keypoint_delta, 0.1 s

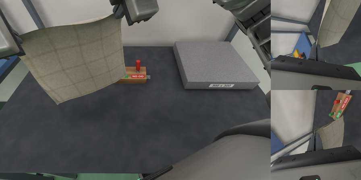R -41 133 349, -38 67 64, 34 74 -58, 2. L -236 134 233, -39 68 63, 35 74 -58, 2. Base. Head -24 52. Camera 455, 0 79 62, 100 0 0

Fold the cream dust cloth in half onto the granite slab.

R500500500502503497499497503 L500500500498497502502503497 B500500500 E500499
